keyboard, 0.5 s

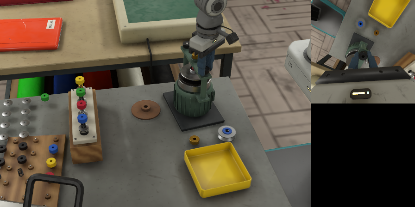R 145 800 1126, 0 100 0, -67 0 -74, 26. Base. Camera 1020, 0 64 77, 100 0 0

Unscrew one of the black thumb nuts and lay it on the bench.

> r4 q32 x26
